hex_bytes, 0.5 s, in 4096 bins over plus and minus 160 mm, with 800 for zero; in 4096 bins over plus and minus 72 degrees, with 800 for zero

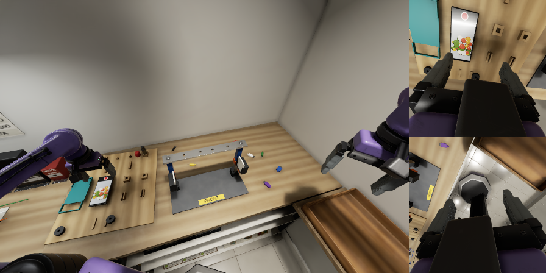R 363 326 197, 0 100 0, 84 0 -55, 94. L -429 529 328, -1 100 6, 98 0 21, 94. Base. Camera 684, 0 69 73, 100 0 0

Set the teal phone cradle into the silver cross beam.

800800800800800800000853318B117FF7B881E000800800800
